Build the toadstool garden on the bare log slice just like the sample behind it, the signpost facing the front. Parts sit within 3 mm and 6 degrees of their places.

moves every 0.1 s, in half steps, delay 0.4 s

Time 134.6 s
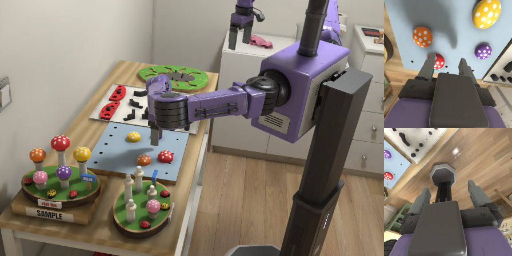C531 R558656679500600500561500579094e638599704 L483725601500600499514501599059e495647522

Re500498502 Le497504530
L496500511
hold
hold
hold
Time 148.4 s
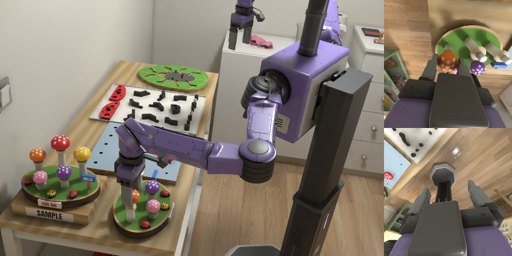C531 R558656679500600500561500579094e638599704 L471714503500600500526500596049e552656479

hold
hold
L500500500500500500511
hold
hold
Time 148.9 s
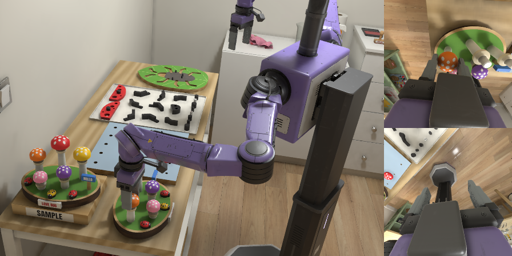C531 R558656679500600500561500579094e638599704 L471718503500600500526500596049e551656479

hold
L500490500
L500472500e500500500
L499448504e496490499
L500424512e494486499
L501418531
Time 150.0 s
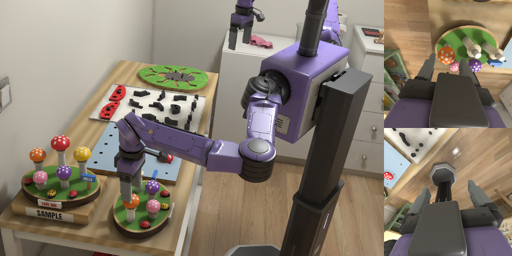C531 R558656679500600500561500579094e638599704 L471708504499600500526500596060e551655479

L489522646500496500500
L487530644500496500500
L487536644500494500500
L486538642
L483542643502494500500
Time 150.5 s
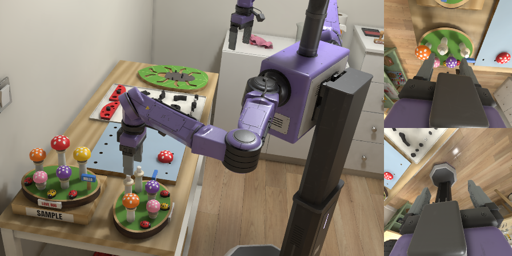C531 R558656679500600500561500579094e638599704 L470701526500600500524500597063e540650481

L484544641
L484544641502494500503
L482544641
L482544641502494502500
L482544641
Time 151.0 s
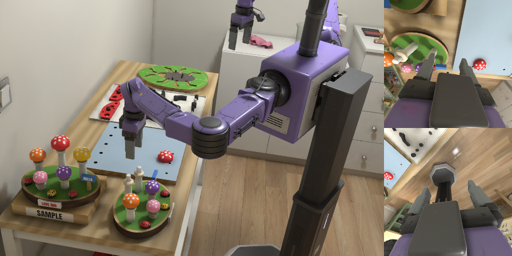C531 R558656679500600500561500579094e638599704 L467708555501600499521501598063e520647491

L482544641502496502500
L482544641502496502500
L482544639
L481542635502496500500e460520625
L484536617
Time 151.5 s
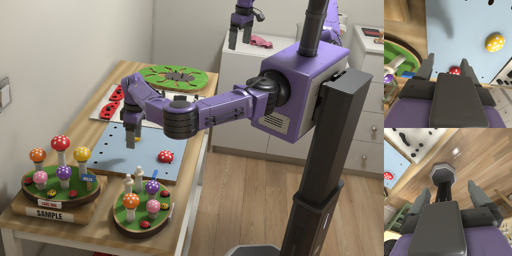C531 R558656679500600500561500579094e638599704 L464717583501600499517500599066e501647510

L486528591
L492518559502498502500
hold
hold
L498500502
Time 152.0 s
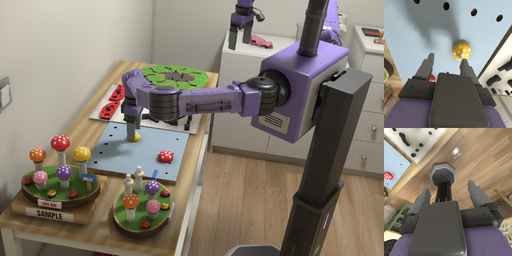C531 R558656679500600500561500579094e638599704 L460726611501600500515500599066e491649536

hold
hold
L500510500
L500522498
L500538498
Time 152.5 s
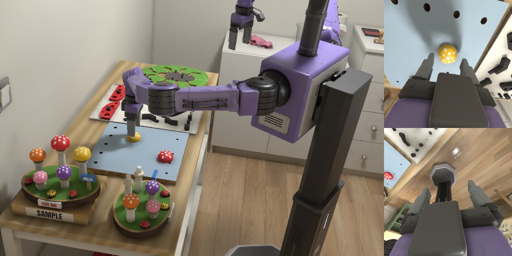C531 R558656679500600500561500579094e638599704 L460728618500600500514500599066e490651543

L500546498
L498544500
L500534500
L500520500
hold
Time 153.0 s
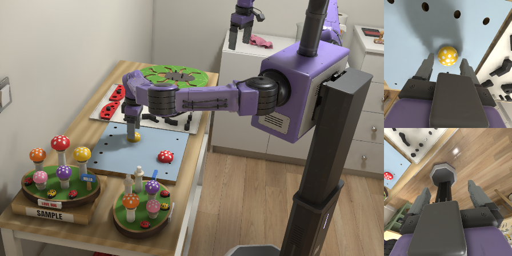C531 R558656679500600500561500579094e638599704 L459732618500600500514500599066e490652543

hold
L500500500500500500460
L500500500500500500460
L500500500500500500460
L500500500500500500490
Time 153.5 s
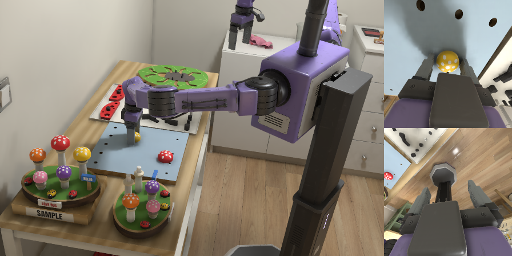C531 R558656679500600500561500579094e638599704 L459737618500600500514500599066e490654545

L500500500500500500490
L500500500500500500490
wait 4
L501480496
L502460490e502490478
L506436465
L511426435
L517424401
L521430380
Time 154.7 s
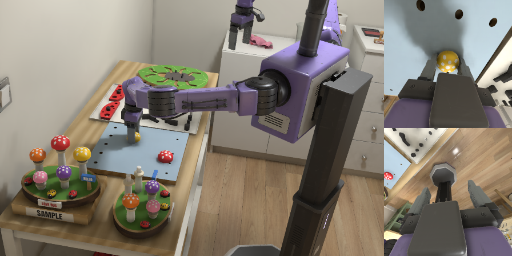C531 R558656679500600500561500579094e638599704 L459737618500600500514500599052e490654545

L525438366
L526444360
L526448358
L527450356
L527454356
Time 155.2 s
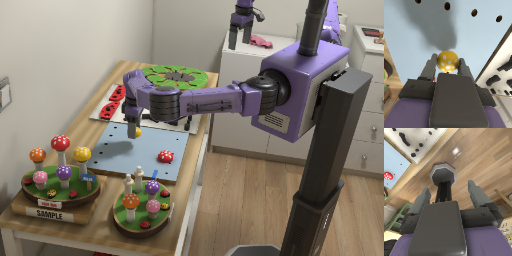C531 R558656679500600500561500579094e638599704 L461723605499600501514499599052e492648529

L525458354
L526464352
L526470352
L525480356
L525492364
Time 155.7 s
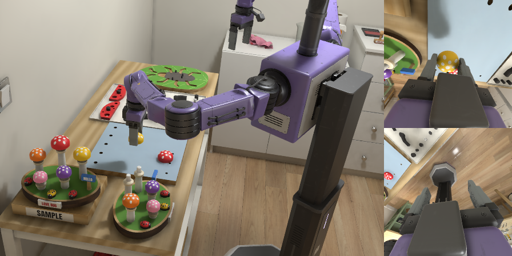C531 R558656679500600500561500579094e638599704 L466713577499600501514499599052e506646504

L521500388e587508456
L515506415
L509506451
hold
L501502494498500500500
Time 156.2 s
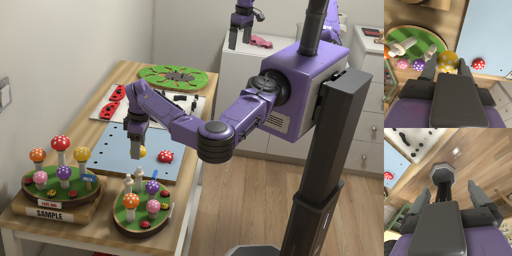C531 R558656679500600500561500579094e638599704 L471707549499600501514499599052e528650486

L500500498
hold
hold
L500510500
L500520500
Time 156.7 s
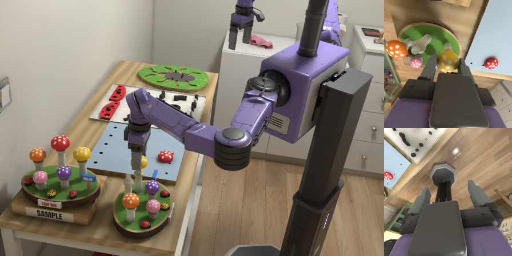C531 R558656679500600500561500579094e638600704 L473708538500600500514500599052e536650482

L500528500
L500528500
L500520498
hold
hold
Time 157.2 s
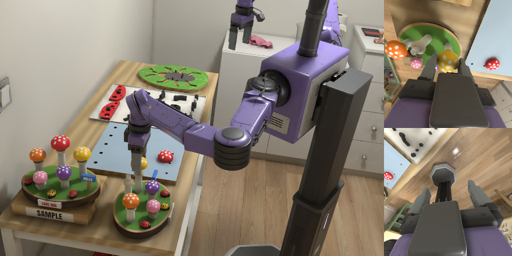C531 R558656679500600500561500579094e638600704 L473710538500600500514500599052e536650482

hold
hold
L500502500500500500512
hold
hold
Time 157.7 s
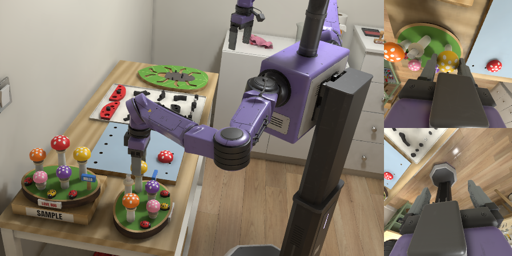C531 R558656679500600500561500579094e638600704 L473713537500600500514500599052e536650483

hold
L500496500
L500478500
L502458502
L505438509
L508432522
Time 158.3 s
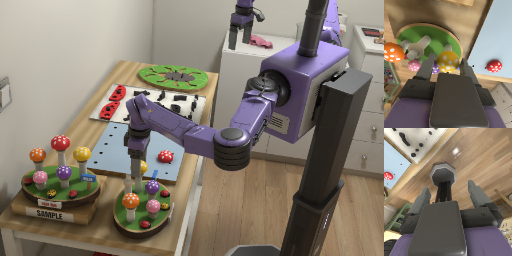C531 R558656679500600500561500579094e638600704 L473713537500600500514500599064e536650483

L518444546
L528464574500500500503
L539498602
L544528619
L548556624
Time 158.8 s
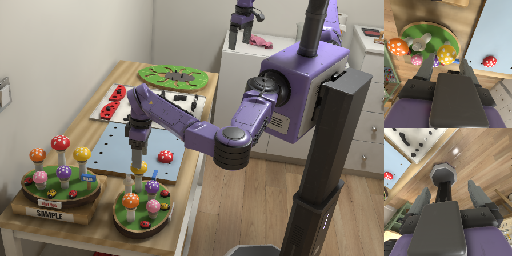C531 R558656679500600500561500579094e638600704 L474704539500600500514500599064e536650482

L546572622500500500503
L546584620
L545588617
L543588613
L541582604
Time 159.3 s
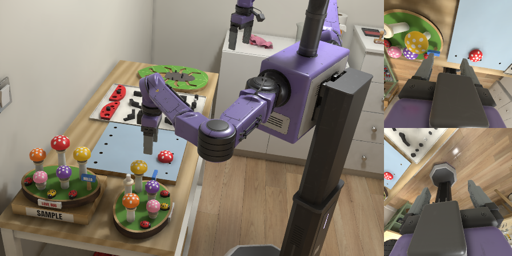C531 R558656679500600500561500579094e638600704 L481706560500600499514501599070e526648487

L534566585
L524548563
L514528537
hold
hold
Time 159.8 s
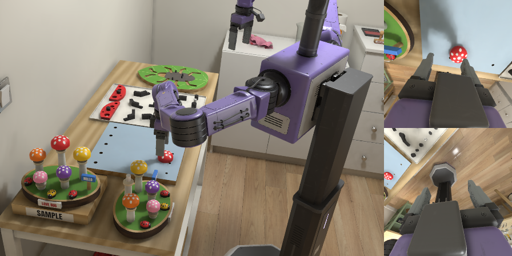C531 R558656679500600500561500579094e638600704 L490723582500600499514501599070e508648501

hold
hold
hold
L500512500
L500524500
L500540500
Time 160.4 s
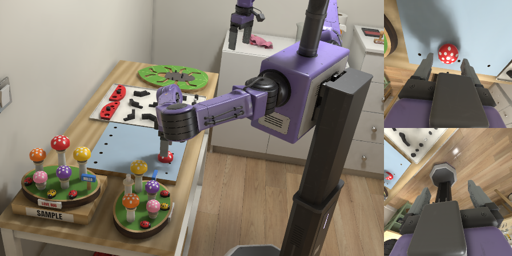C531 R558656679500600500561500579094e638600704 L493728588500600500514501599070e502649509

L500548500
L500544500
L500536500
L500520500
hold
hold
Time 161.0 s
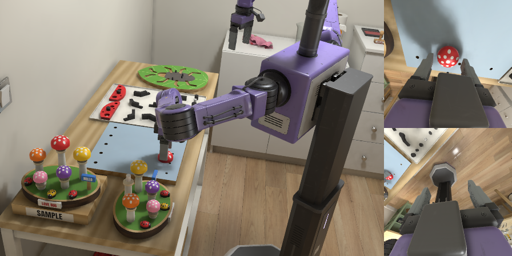C531 R558656679500600500561500579094e638600704 L493733589500600499514501599070e501650510

L500500500500500498460
L500500500500500498460
L500500500500500500460
L500500500500502500490
L500500500500502500490
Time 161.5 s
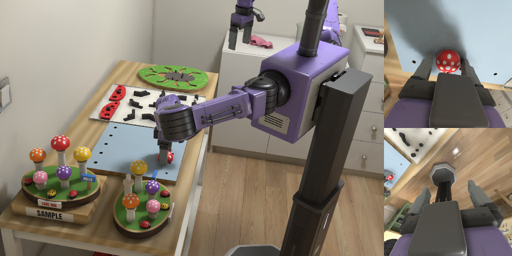C531 R558656679500600500561500579094e638600704 L492737589500600500514500599070e501651511

L500500502500500500490
hold
hold
L500500500
hold
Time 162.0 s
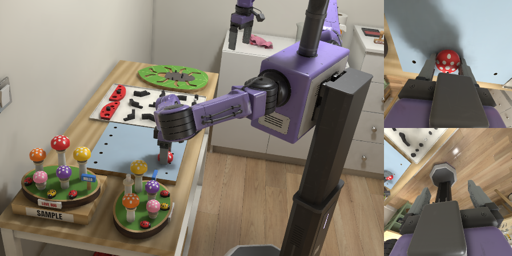C531 R558656679500600500561500579094e638600704 L492737588500600500514500599056e501651511

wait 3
L500480498
L497460491500498500500
L492430474500494500500
L486410451500488500500
L476400427500482500500
L471400408500478500500
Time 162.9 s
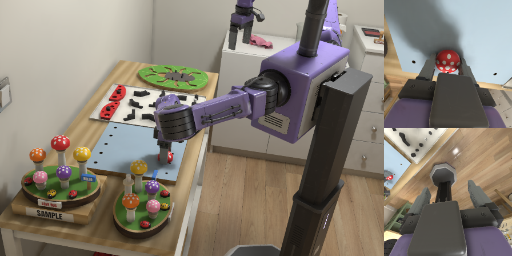C531 R558656679500600500561500579094e638600704 L492737589500600500514500599056e501651511

L465406395500474500500
L464410388498472500500e588498424
L462418382498472500500e590502436
L458426377498472500500e586502446
L455442372498470500500e583506453
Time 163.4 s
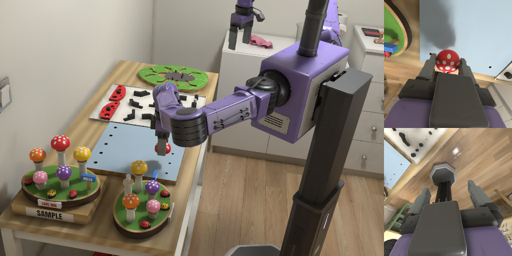C531 R558656679500600500561500579094e638600704 L489720579500600500506500600056e510648499

L450456368498470500500e573504464
L449474363498472500500
L445488363498474500500
L448502367500476500500
L450508376500480500500
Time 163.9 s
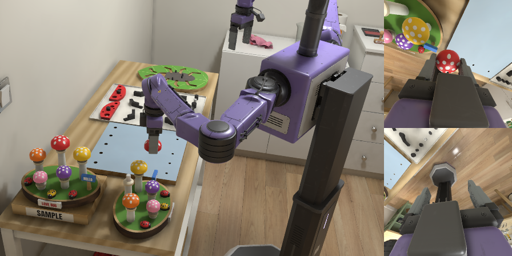C531 R558656679500600500561500579094e638599704 L481704556500600500486499599056e528649486

L459512399500486500500
L470510426498490500500
L481508456
hold
hold
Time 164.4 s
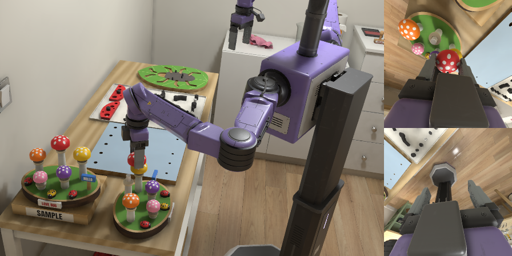C531 R558656679500600500561500579094e638599704 L471702529500600501469499595056e540650481

hold
hold
L502508502
L502518502
L502526502
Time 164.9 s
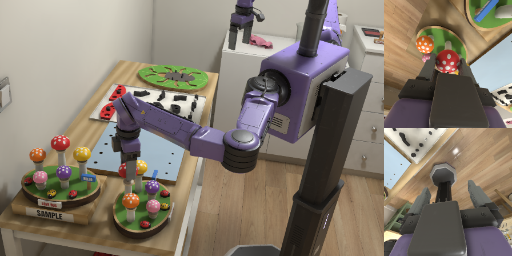C531 R558656679500600500561500579094e638599704 L467703520500600500465500594056e541650481

L500528500
L500520500
hold
hold
hold
L502500500500500500511
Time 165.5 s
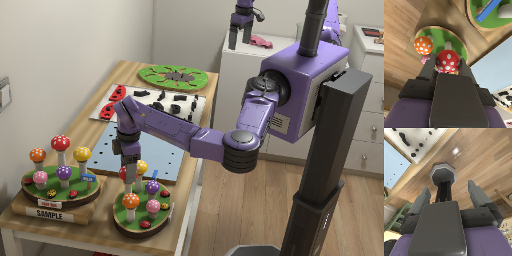C531 R558656679500600500561500579094e638599704 L467706520500600500465500594056e541650481

hold
hold
hold
L500492500
L500478500
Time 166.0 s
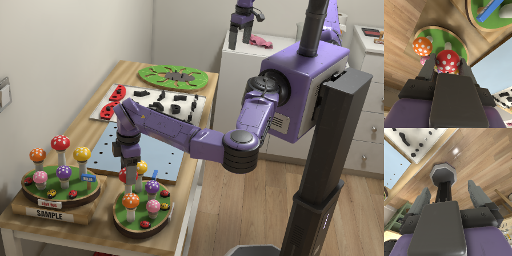C531 R558656679500600500561500579094e638599704 L467708520500600500465500594068e541651481

L502456500
L504438501
L518430499500500500507
L538432494
L565440491500500500513
L592448485e580500485
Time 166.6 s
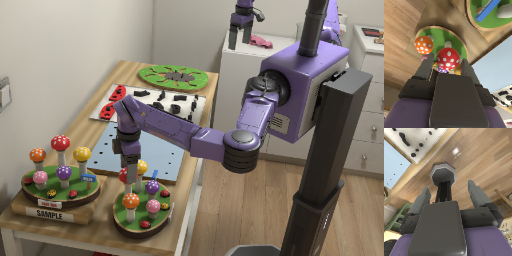C531 R558656679500600500561500579094e638599704 L467704520500600500465500594067e541650481

L606456484500500500506
L610464485
L595472488
L573482490
L548488494
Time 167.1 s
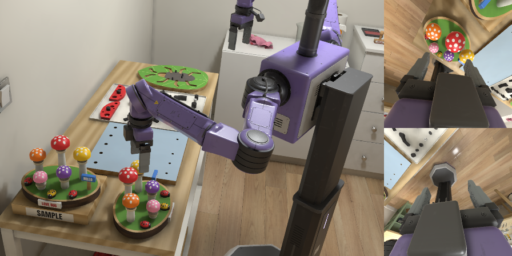C531 R558656679500600500561500579094e638599704 L477691518500600500465500594093e549649479

hold
hold
hold
hold
hold
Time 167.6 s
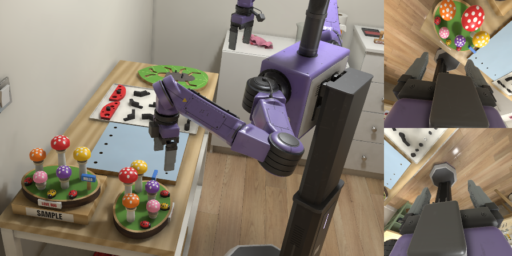C531 R558656679500600500561500579094e638599704 L494686516499600500465500594093e566648478

hold
hold
hold
hold
hold
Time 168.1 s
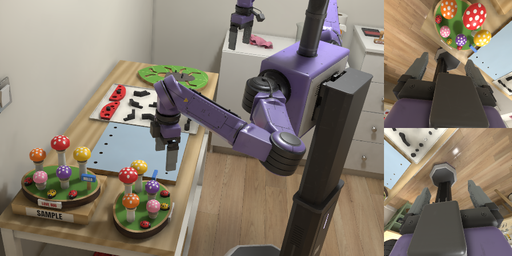C531 R558656679500600500561500579094e638599704 L494686516500600500465500594093e567648478

hold
hold
hold
hold
hold
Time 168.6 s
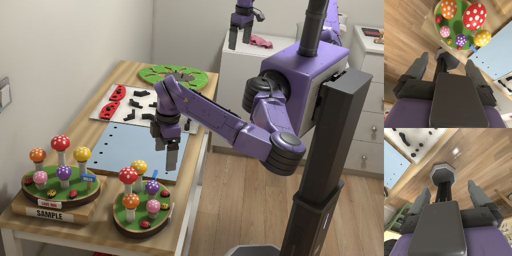C531 R558656679500600500561500579094e638599704 L494686516500600500465500594093e567648478

done
